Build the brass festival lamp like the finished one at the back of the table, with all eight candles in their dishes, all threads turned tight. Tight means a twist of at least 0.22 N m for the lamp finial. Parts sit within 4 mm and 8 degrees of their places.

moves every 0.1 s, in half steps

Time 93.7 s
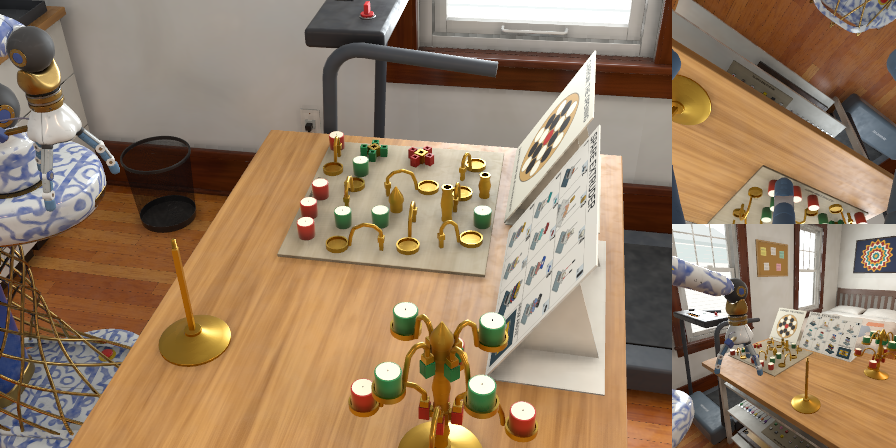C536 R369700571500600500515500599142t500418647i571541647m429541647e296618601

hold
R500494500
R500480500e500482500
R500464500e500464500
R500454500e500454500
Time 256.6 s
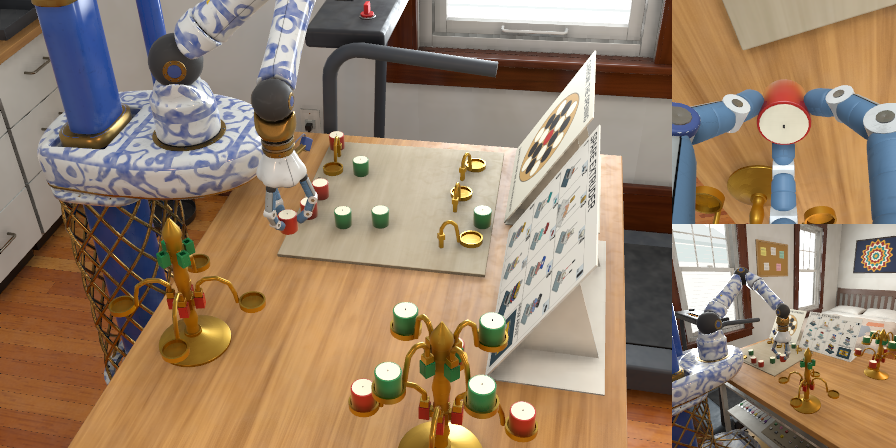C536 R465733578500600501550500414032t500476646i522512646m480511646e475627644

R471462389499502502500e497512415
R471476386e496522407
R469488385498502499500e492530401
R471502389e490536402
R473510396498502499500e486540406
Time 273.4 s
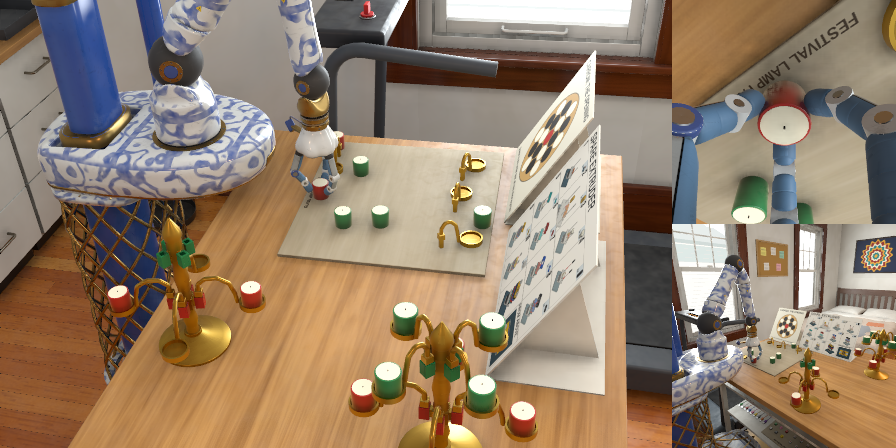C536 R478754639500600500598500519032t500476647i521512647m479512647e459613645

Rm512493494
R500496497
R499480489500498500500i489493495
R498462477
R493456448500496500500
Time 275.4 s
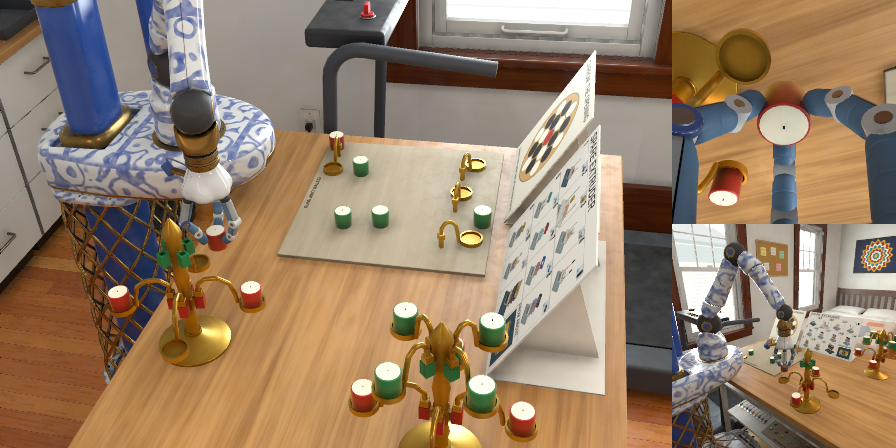C536 R431728560501600501589499547032t500476647i521512647m480512647e427605615

R438508478
R459506485499498502500
R476504491
hold
Rt500510496m510493495
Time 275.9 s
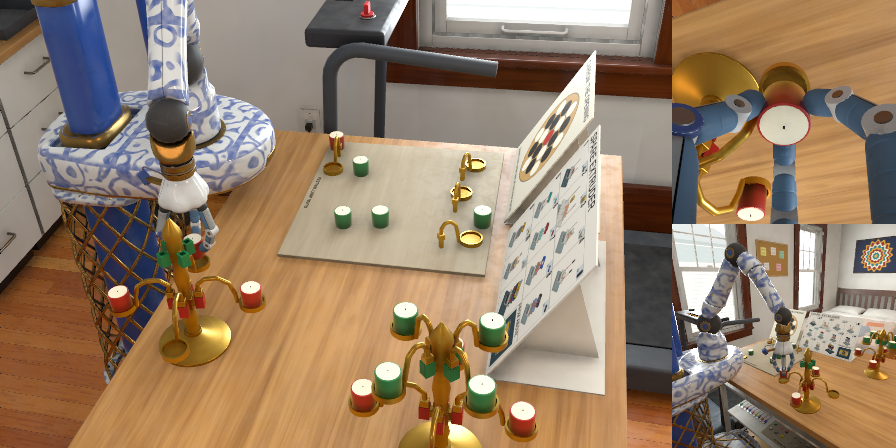C536 R423729557500600500588500548032t500476647i521512647m480512647e424606612

hold
hold
R502508501497500503500
R500516503493500505500
R500520503
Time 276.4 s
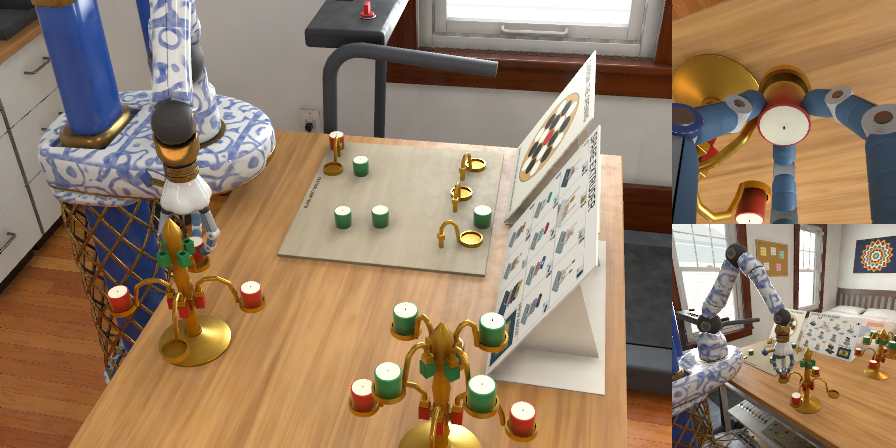C536 R423731557498600497588503548032t500476647i521512647m480512647e425606612

R500518500
R500514500
R501512498t500507497i491495496m508495496
Rt500502499i497498499m503498499
R500502500t500499500i501500500m499500500
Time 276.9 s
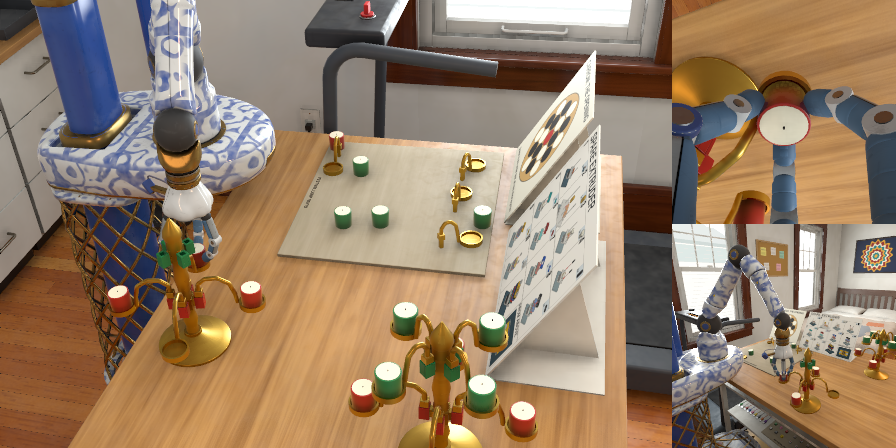C536 R423735557498600497588503548033t500476647i521512647m479512647e426608609

Rt500499500i501501500m499501500
Rt500498500i502501500m499501500
Rt500498500i502501500m498501500
Rt500495500i504502500m496502500
Rt500494500i505503500m494503500
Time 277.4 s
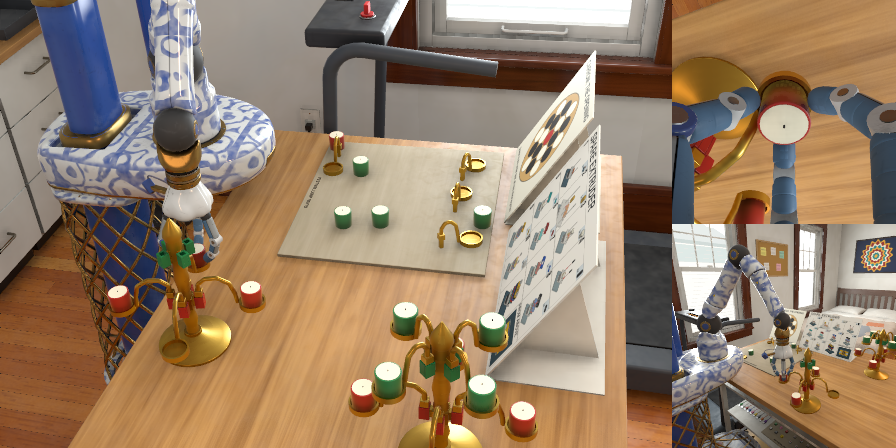C536 R423734557498600497588503548041t500471647i525514647m476514647e426608609

hold
hold
hold
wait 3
R500478503
R501456508
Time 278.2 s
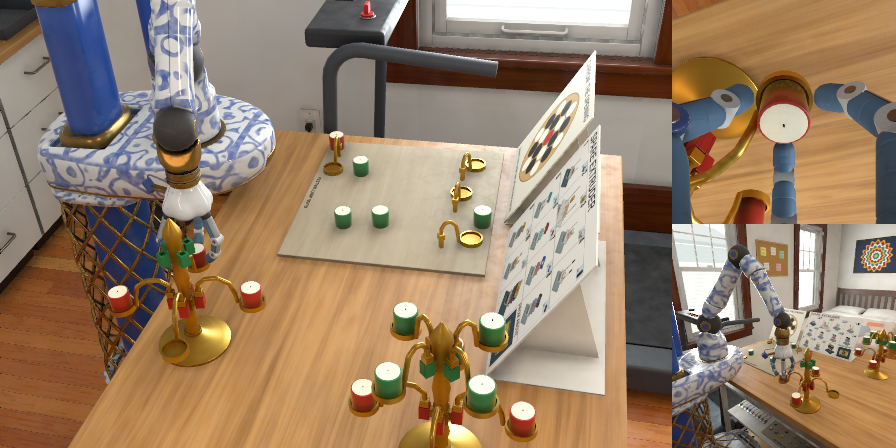C536 R423733557498600497588503548049t500468647i528516647m472516647e426607611

R506444531503502497500
R517446552505506497500
R551466564505520497500
R586490569504534498500
R605506567503542500500
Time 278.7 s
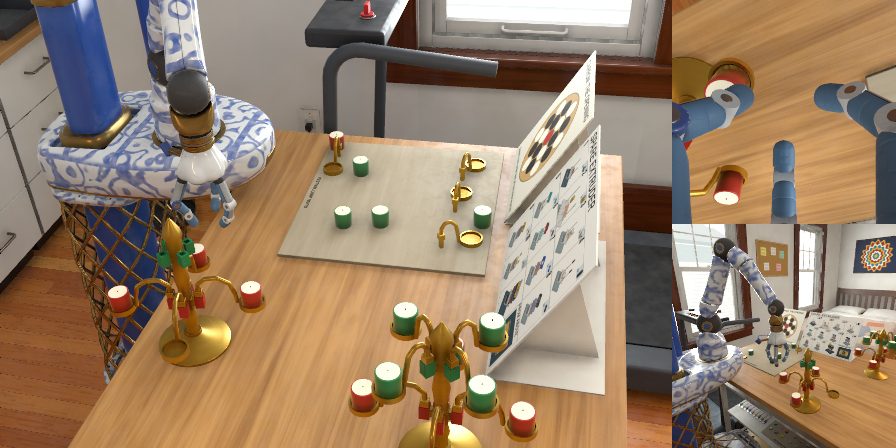C536 R431723569500600499592500539049t500468647i528516647m472516647e423601625

R608512567501544498500
R611514566501544498500
R611514566501546498500
R611514566500546500500
R610514568501546498500
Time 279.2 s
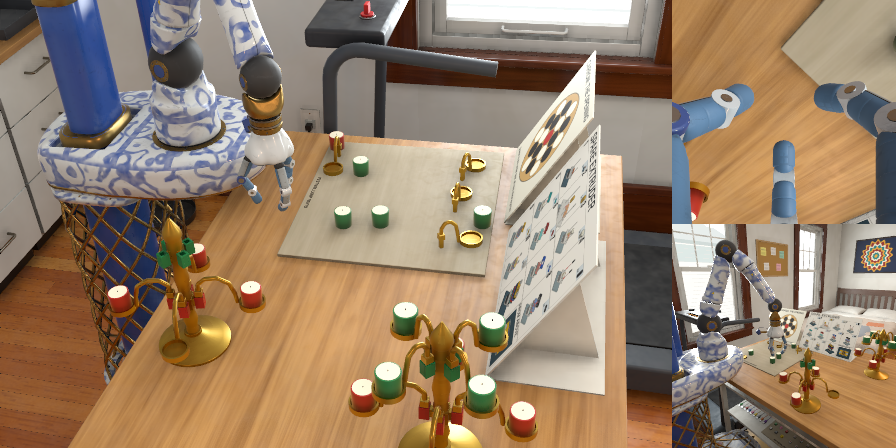C536 R462726588499600500600501495049t500468647i528516647m472516647e433601632

R607514574501546498500
R600514580500548497500e552512537
R590514593500550497500
R579514602501552498500
R562516611501552498500
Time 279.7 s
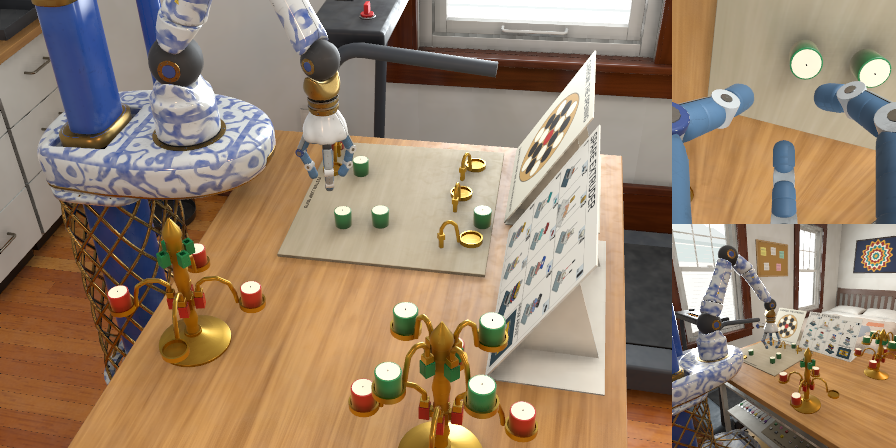C536 R487730611499600500588501452049t500468647i528516647m472516647e445604642

R547516617500552497500
R527516622500552497500
R513514627501550498500
R499514628501548498500
R491514626501546498500
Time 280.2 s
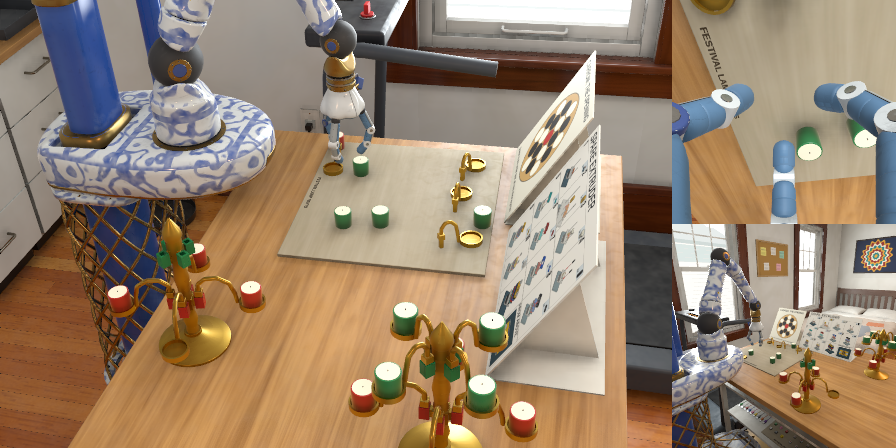C536 R493734640500600499560500420049t500468647i528516647m472516647e447606658

R485512627503546500500
R486512625503546500500
R486512622501544498500
R487512615501540498500
R488510601502536501500
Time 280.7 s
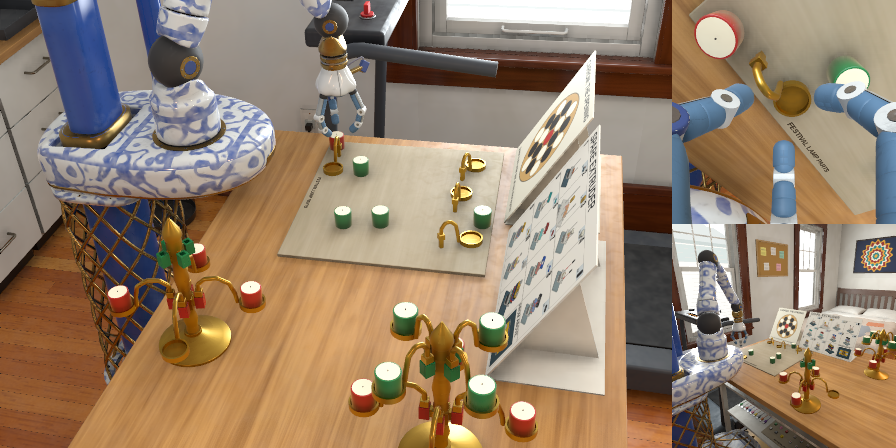C536 R489737676500600499520499402049t500468647i528516647m472516647e443608675

R490508582502530501500
R495506560501522498500
R496504540501516498500
R498502522
R499500507
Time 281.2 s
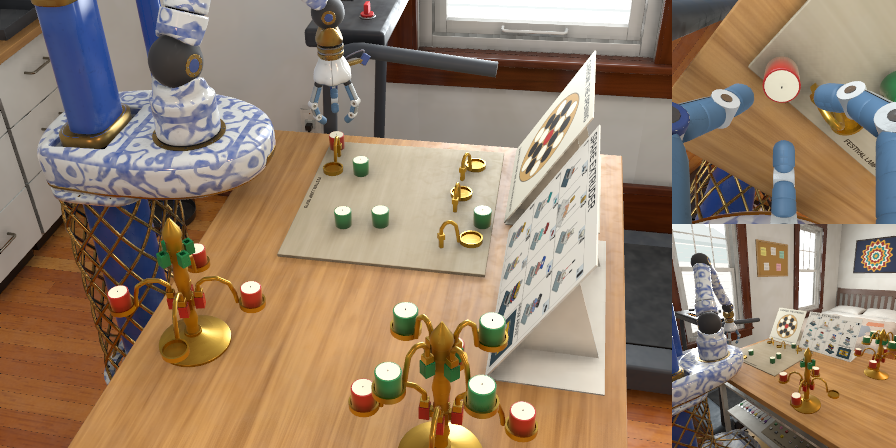C536 R487739691500600499502499400049t500468647i528516647m472516647e440610684

hold
hold
hold
R498520499
R498540499
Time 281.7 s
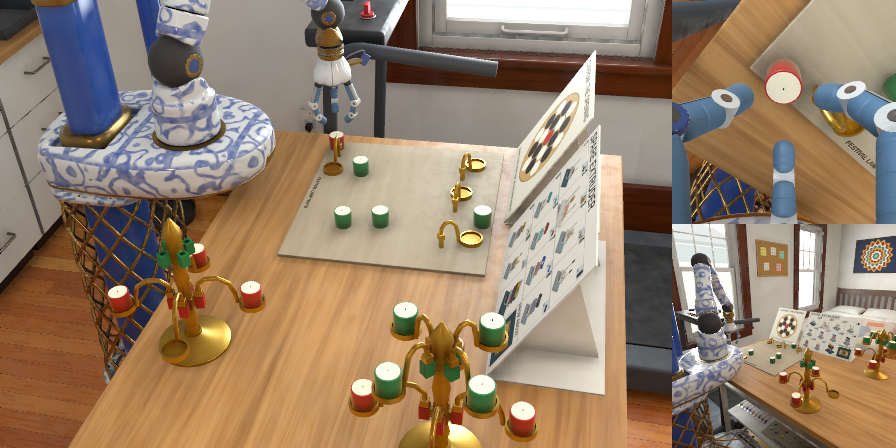C536 R487741691500600500502500400049t500468647i528516647m472516647e441611684

R500556500
R498558499t500504500i497498500m503498500
R498548499t500506500i495497500m505497500
R498534499t500506500
R498518499t500506500i495497500m505497500
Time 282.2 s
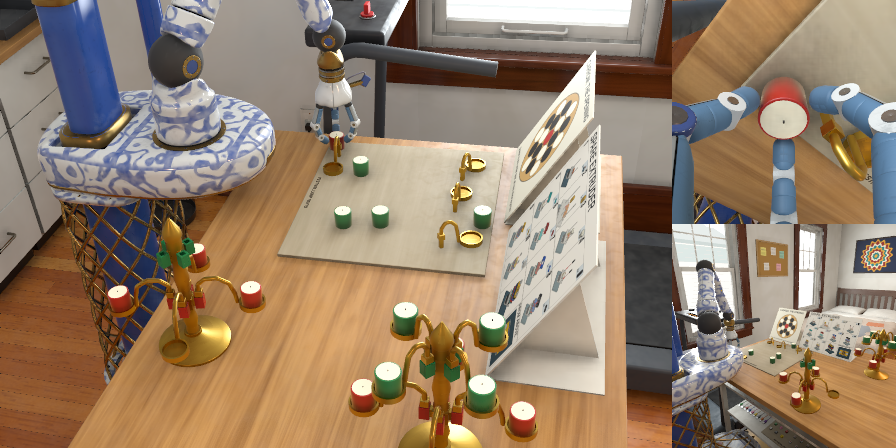C536 R487753691500600500502500400041t500472647i525514647m475514647e451618688

Rt500506500i495497500m505497500
R500500500t500506500i495497500m505497500
Rt500500499i499500499m502499499
Rt500504498i494497498m505497498
Rt500508496i490494495m509495495
Rt500508497m509495496
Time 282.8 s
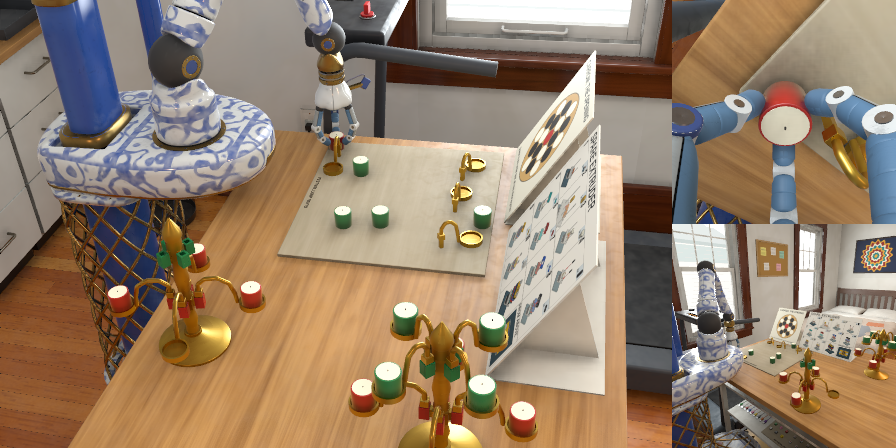C536 R487755691500600500502500400032t500477647i521513647m479512646e451619688

Ri491494496
R500496500
R500476500
R500452500
R498428499
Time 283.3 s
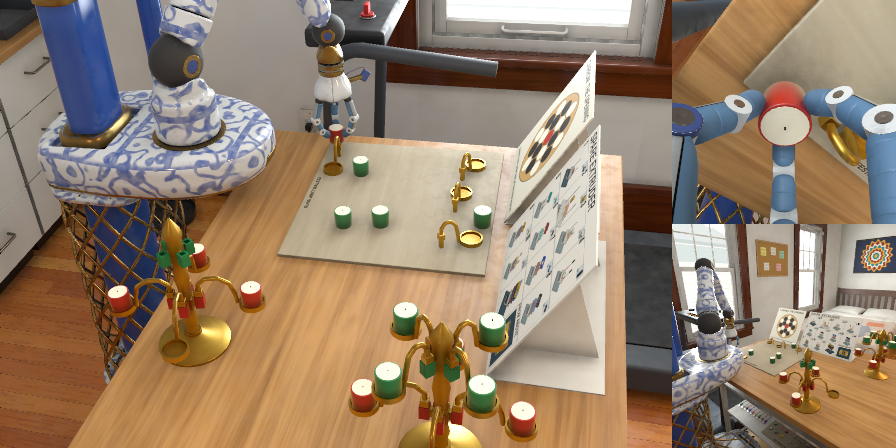C536 R487748691500600500502500400032t500477647i521512647m479512646e448616687

R498410493
R493408464500506500500t500509497i490494496m510495496
R489418427500512500500i489493495m511494495
R486446393499514502500t500510496i488493495
R482470375499516502500m511493495
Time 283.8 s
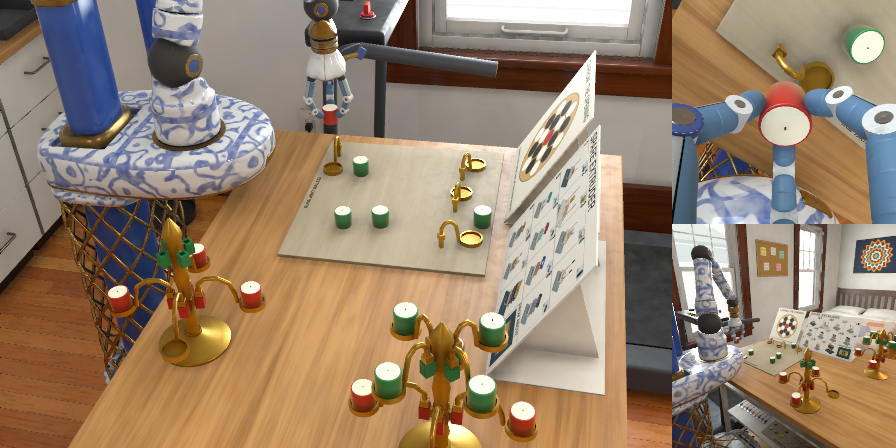C536 R485729677501600501495501400032t500477647i521512647m479512646e433603672

R480482368499518502500
R479484367499520502500
R479486367499520502500
R482486367497518500500
R482484367497518500500e501498470
